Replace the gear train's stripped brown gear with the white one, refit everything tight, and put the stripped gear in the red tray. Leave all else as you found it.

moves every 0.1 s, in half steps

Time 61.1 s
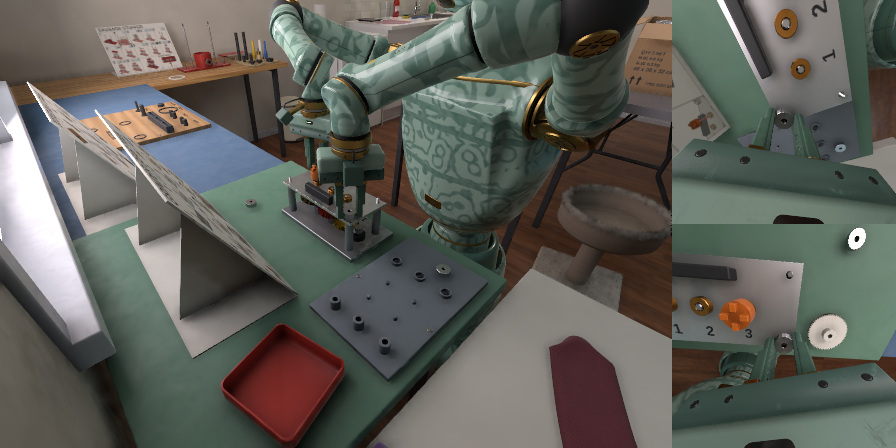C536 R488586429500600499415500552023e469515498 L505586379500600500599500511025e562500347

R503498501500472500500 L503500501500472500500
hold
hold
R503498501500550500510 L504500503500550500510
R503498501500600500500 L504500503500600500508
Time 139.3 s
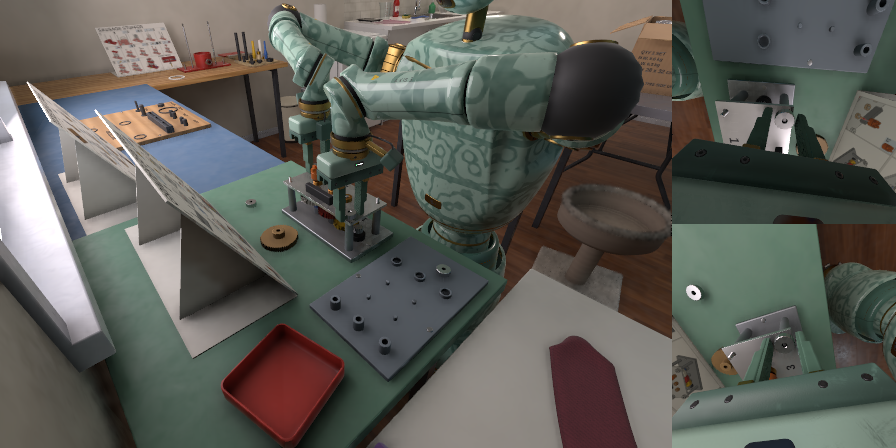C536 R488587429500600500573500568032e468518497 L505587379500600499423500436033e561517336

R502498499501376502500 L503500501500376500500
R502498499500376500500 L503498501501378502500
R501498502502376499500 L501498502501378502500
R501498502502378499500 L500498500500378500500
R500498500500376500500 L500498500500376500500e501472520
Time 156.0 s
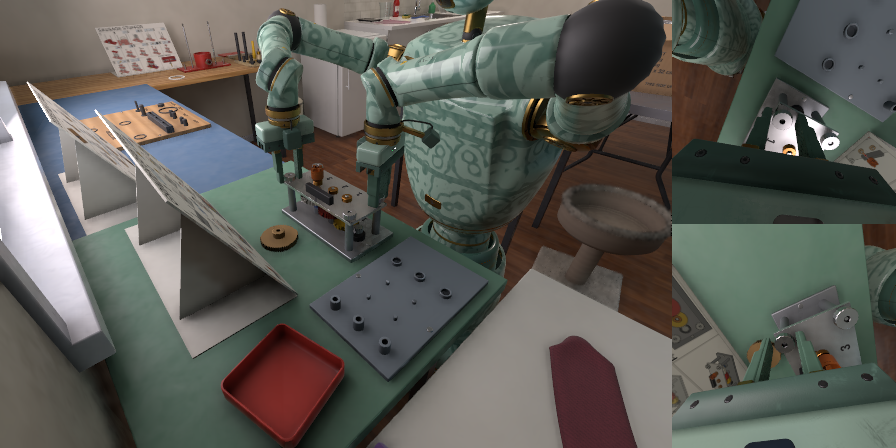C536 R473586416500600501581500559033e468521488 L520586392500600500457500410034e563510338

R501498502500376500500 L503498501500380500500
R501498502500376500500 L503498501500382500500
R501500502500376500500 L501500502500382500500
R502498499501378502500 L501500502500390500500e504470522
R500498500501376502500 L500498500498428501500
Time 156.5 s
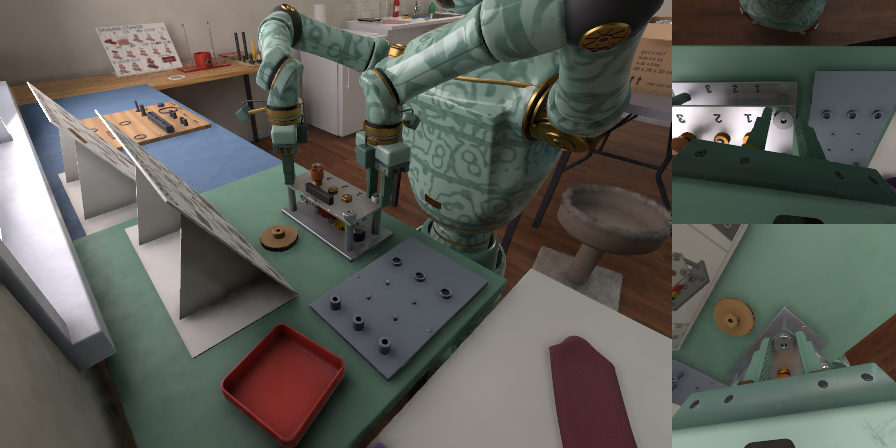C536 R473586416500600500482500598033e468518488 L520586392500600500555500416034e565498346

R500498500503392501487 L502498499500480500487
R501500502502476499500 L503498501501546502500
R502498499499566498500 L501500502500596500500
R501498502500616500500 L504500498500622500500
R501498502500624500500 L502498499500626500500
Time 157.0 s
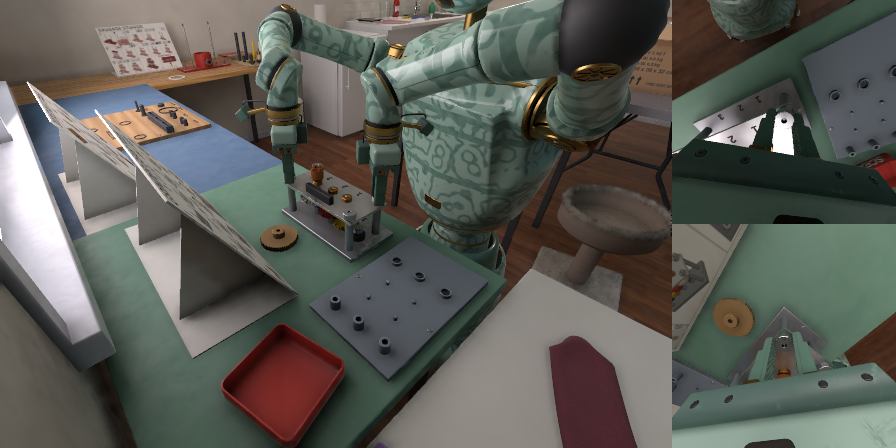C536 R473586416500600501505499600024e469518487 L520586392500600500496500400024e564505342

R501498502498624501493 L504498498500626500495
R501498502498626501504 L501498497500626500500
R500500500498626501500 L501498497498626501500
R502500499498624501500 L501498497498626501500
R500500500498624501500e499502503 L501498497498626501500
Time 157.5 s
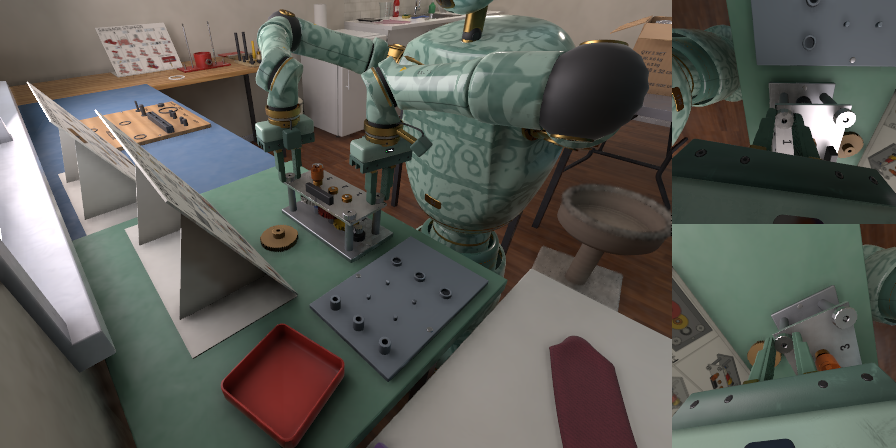C536 R473586416500600501592500538024e468521487 L520586393500600500408500461024e562518335

R500500500498622501500 L501498497498624501500
R500500500498622501500 L500498496498624501500
R500498500498624501500 L500498496498624501500
R500498500498624501500 L500498496498624501500e492556493
R500498500500624500500 L500498496498624501500
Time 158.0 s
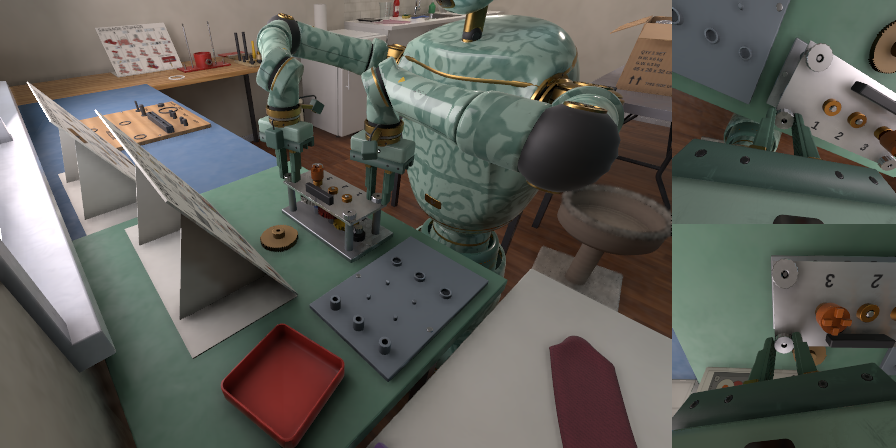C536 R474586416500600500575500434024e467523488 L520586393501600500425500566024e560532332

R500500500500624500500 L498498496498624501500
R500500500498624501500 L498498496498624501500
R498498501498624501500 L498498496499626503500
R498498501498622501500 L498498496499624503500
R498498501497624499500 L498498496498624501500e492556506
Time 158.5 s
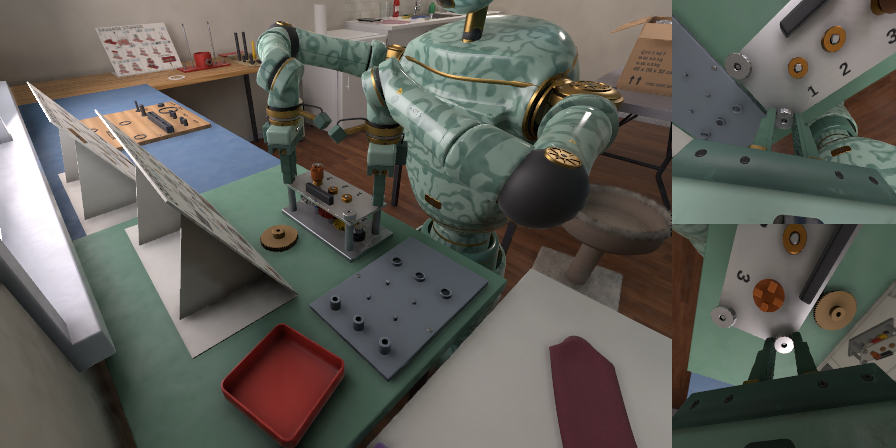C536 R474586416500600500485500401024e466527488 L520586392500600500515500599024e558544332

R498498501498624501500 L498498496498624501500
R498498501500624500500 L496498497500626500500e496534504
R498500501500624500500 L498498496500626500500e499514503
R498500501498626501500 L498498496498626501500
R498500501498616501500 L498498496498614501500
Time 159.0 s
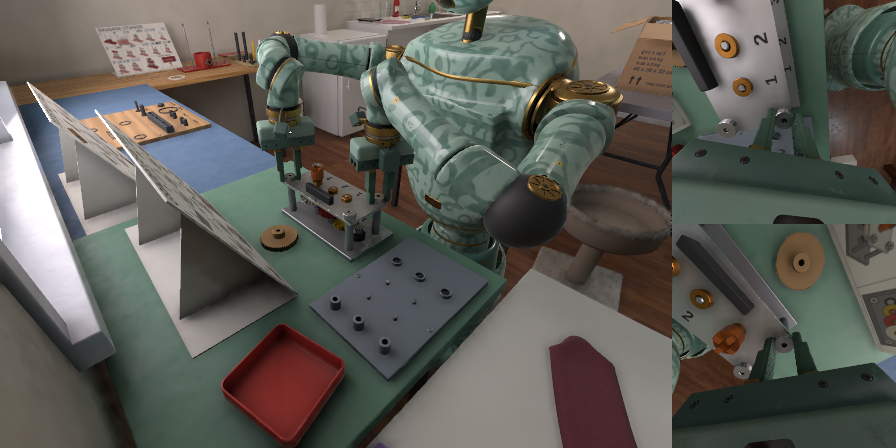C536 R473586416500600500404500472024e465532488 L520586392501600500596499528024e556553334

R499500503500574500500 L499498498501574502500
hold
R499498503500504500500
L499498498498500501500
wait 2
R500500500500500500500
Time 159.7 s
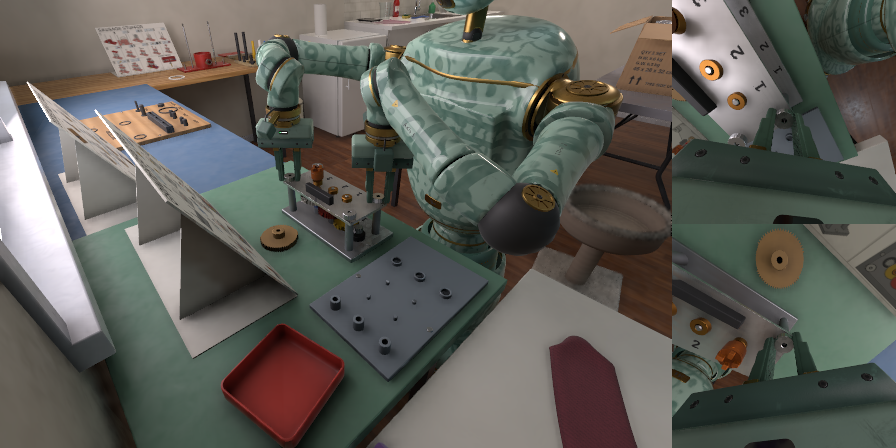C536 R473586416500600500400500505024e465534488 L520586392500600501600500496024e556557335

hold
hold
hold
R500500500500500500500
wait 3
R500500500500490500510 L499498498498492501510
R501500502500448500508 L499498498498452501500
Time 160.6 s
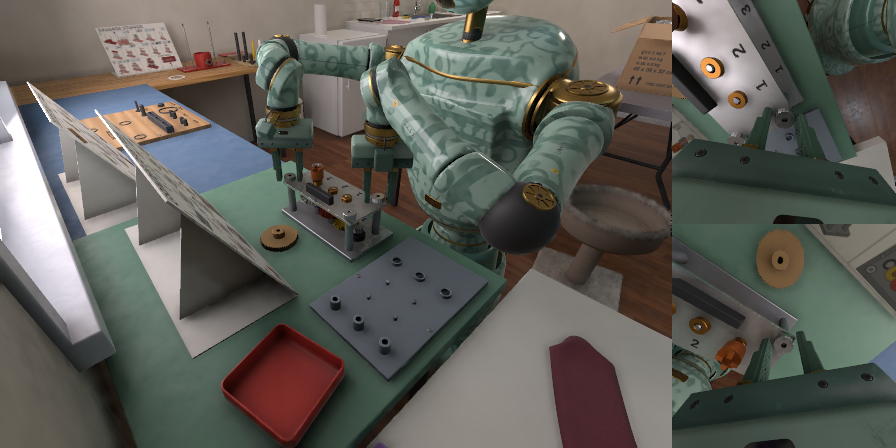C536 R473586416500600500400500503034e465534488 L520586392500600500600500498034e556556335

R501498502500402500500 L500498500500408500500
R501496502501380502500 L501498502500384500500
R503498501501378502500 L501498502501380502500e508456489
R503500501503376501500 L500498500501378502500
R502498499503374501500 L503498501501378502500
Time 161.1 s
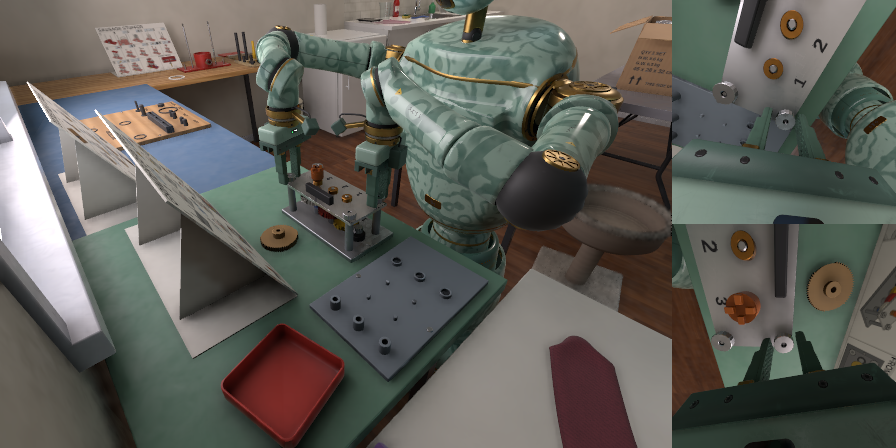C536 R473586416500600500453500412032e465529488 L520586392500600500548500588034e558545332

R502498499500376500500 L503498501502380499500
R501498502500376500500 L503498501502380499500
R501498502500376500500 L501498502500378500500e508456498
R500498500501376502500 L501498502501378502500
R500498500501376502500 L501500502501380502500
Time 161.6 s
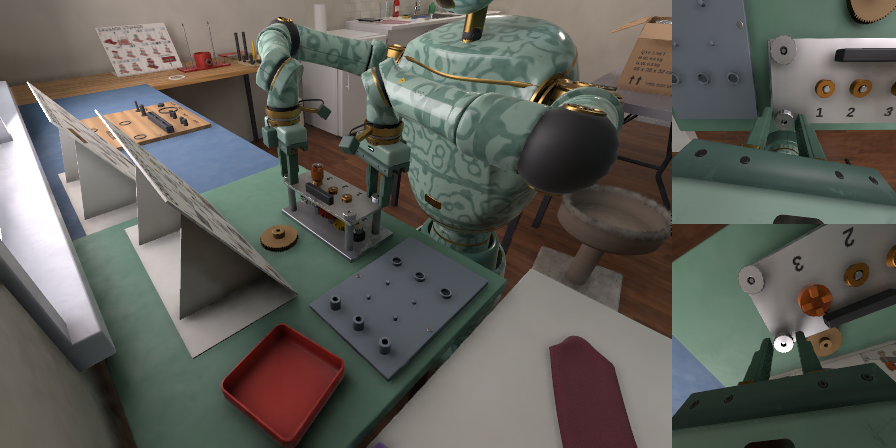C536 R473586416500600500560500420032e466525488 L520586392500600500444500583034e560532332

R503498501500378500500 L502498499500380500500
R501498502500378500500 L502498499500380500500
R501500502500376500500 L501498502500380500500
R502498499501376502500 L501498502500380500500
R502498499501376502500 L503498501500378500500
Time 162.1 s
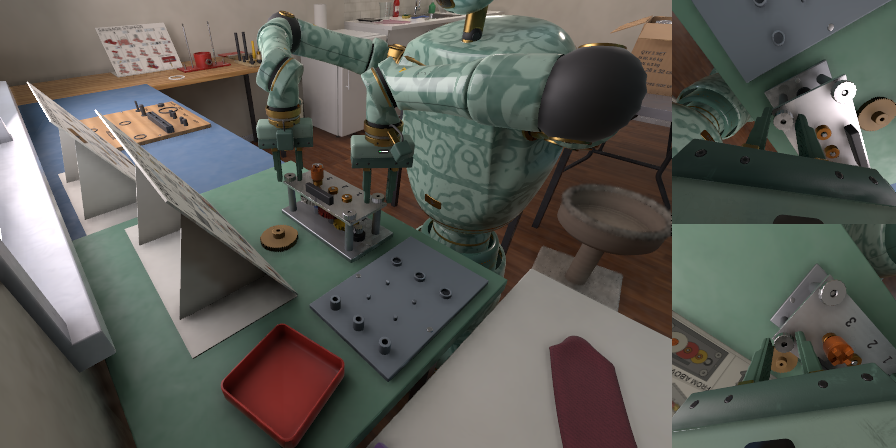C536 R473586416500600500598500519032e467522488 L520586392500600499401500487034e562519335

R501498502503378501500 L503498501500380500500
R501500502502378499500 L501500502501380502500
R500498500500378500500 L500500500501380502500
R500498500500376500500 L502498499500380500500
R501498502501376502500 L503498501500378500500
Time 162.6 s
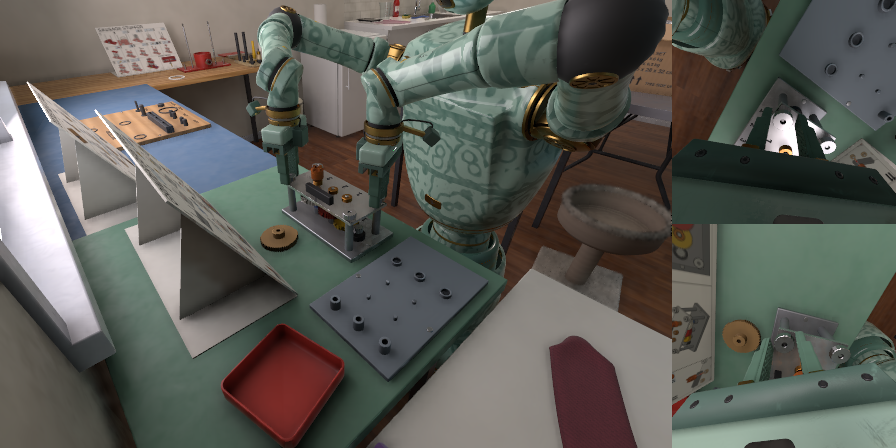C536 R473586416500600500536500593032e468519487 L520586392500600499456500410034e564506341

R503500501500378500500 L503498501500380500500
R502498499502378499500 L503498501501380502500e508460530
R500498500503392501487 L500498500501396502487e504476521
R501498502500476500500 L500498500500478500500
R503500501500566500500 L501498497500568500500
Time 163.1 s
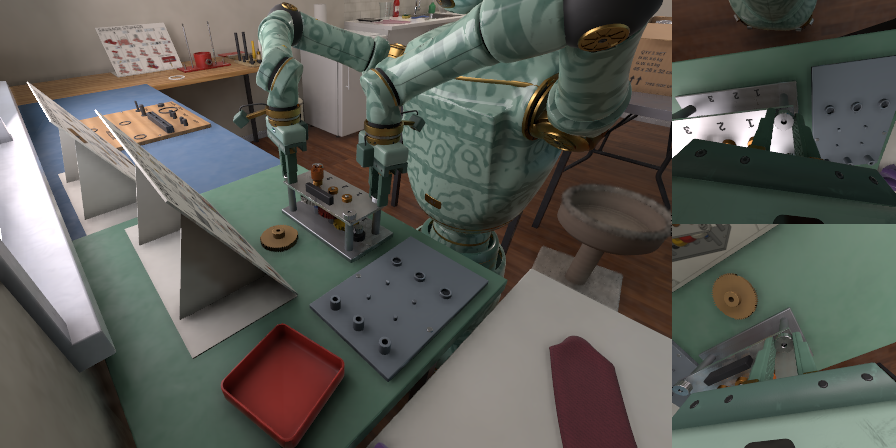C536 R473586416500600500455500589024e469518487 L520586392500600500536500407025e565498346

R503500501500616500500 L499498498500616500500
R502500499500626500494 L499498498500626500493
R502500499497626499500 L499498498500626500504
R502500499497622499500 L500498500500624500500
R502500499497622499500 L500498500500624500500
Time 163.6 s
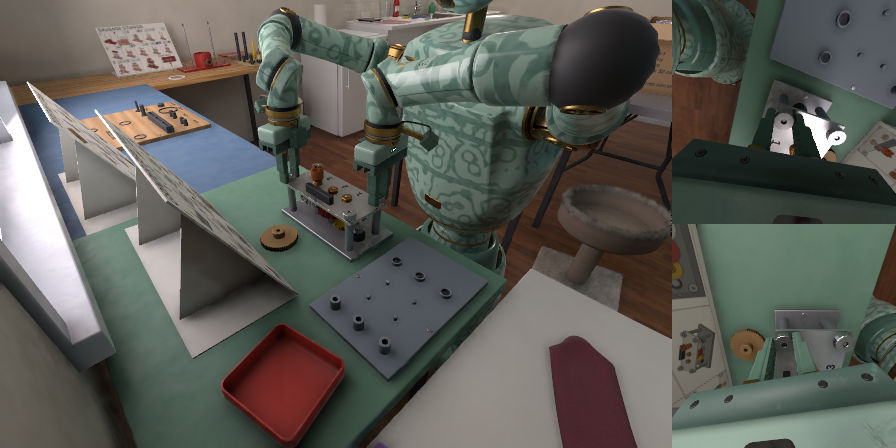C536 R473586416500600500566500575024e468520487 L520586392500600500427500431025e563512338

R502500499498622501500 L500498500500624500500
R502500499498624501500e499502503 L500498500500626500500
R502500499498624501500 L500498500500624500500
R502500499498624501500 L500498500500622500500
R500500500498624501500 L500498500500622500500
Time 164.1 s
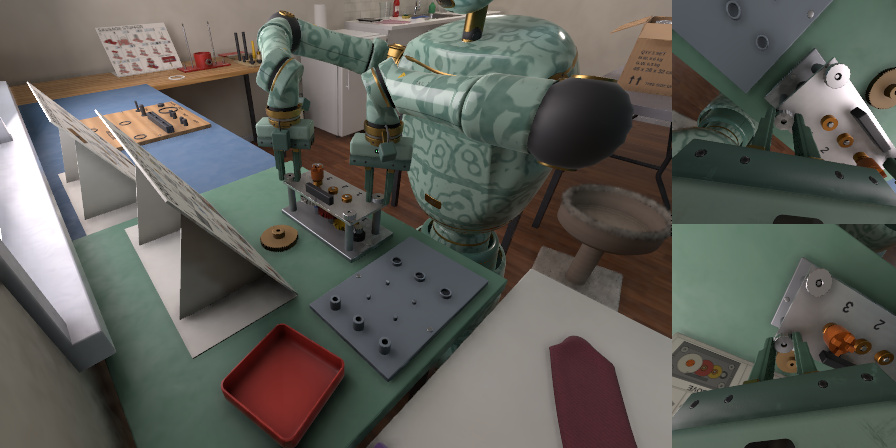C536 R473586416500600500599500484024e467522488 L520587392500600500403500526025e561525333

R500500500498624501500 L500498500500624500500
R500500500498624501500 L500498500500624500500
R500500500497624499500 L500498500500622500500
R500500500497624499500 L502498499500624500500
R500500500499624498500 L501498497500624500500
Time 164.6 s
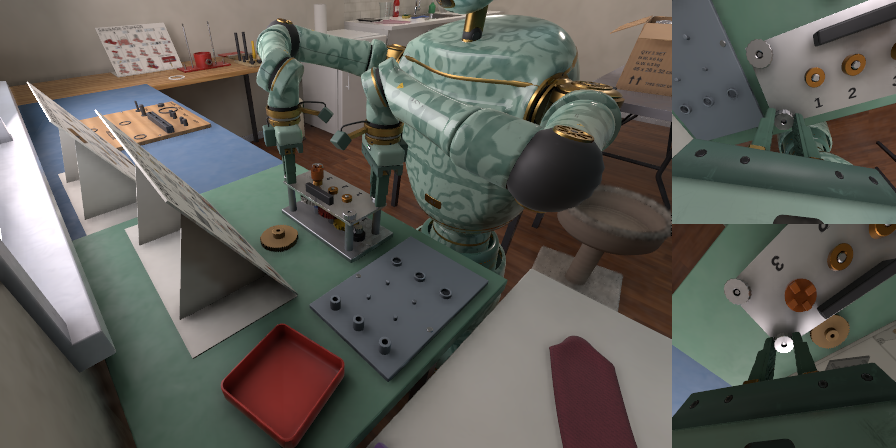C536 R473586416500600500518500402024e466526488 L520587392500600500492500600025e559538332

R500500500500624500500 L501498497500624500500e494554501
R500500500500624500500 L501498497500624500500
R500500500500624500500 L501498497498624501500
R502500499497622499500 L499498498498622501500
R502500499498624501500 L499498498498622501500e495534507
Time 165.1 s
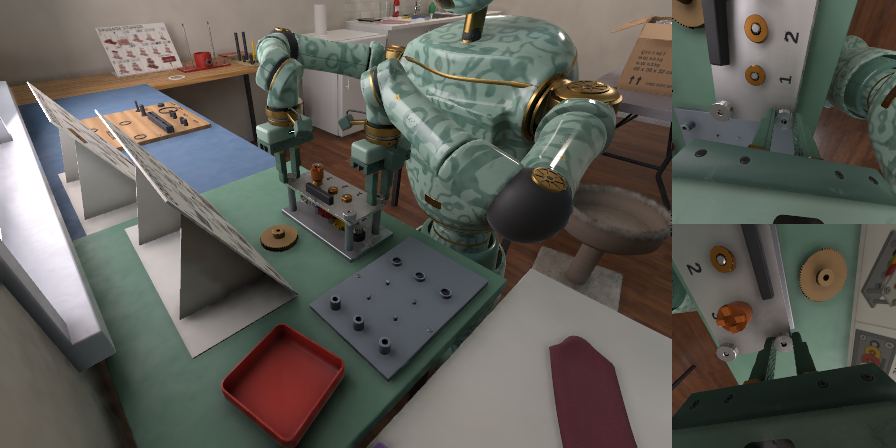C536 R473586416500600500419500441023e465530488 L520587393500600500587500550025e557551333

R502500499498624501500 L498498496498624501500
R502500499497614499500 L498498496498614501500
R501500497497574499500 L498498496498574501500
R501500497500530500500
hold
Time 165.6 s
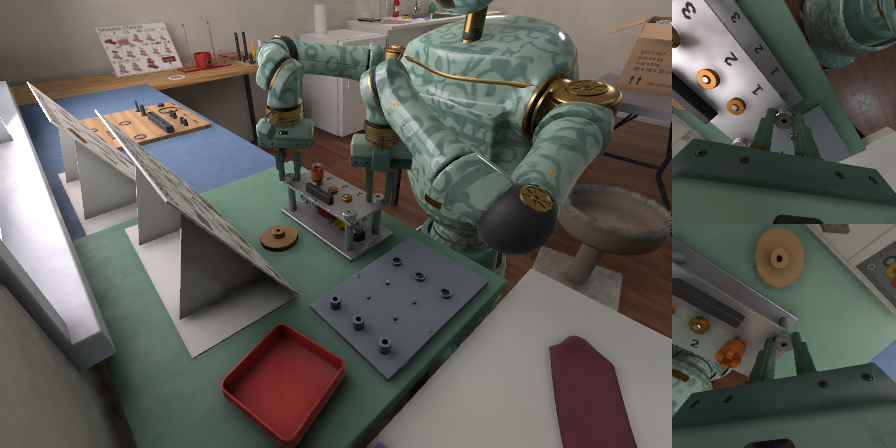C536 R473586416500600501400500504023e465534488 L520587393501600500599499486025e556557335

hold
L500500500500500500500
hold
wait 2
L500500500500500500500
hold
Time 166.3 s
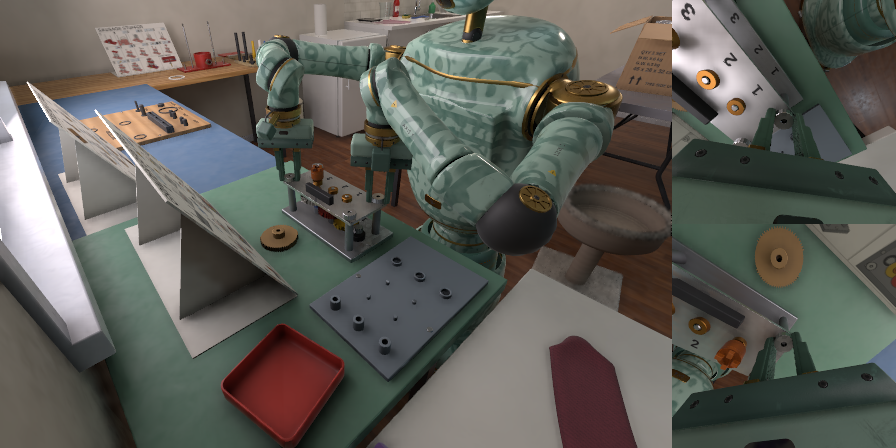C536 R473586416500600501400500505023e465534488 L520587393501600500599499485025e556557335

hold
hold
R499500498500490500510 L500500500500490500510
R499500498500448500500 L499500498501448502508
R499500498500404500500 L499498498501402502500
R503498501500380500500 L502498499500380500500
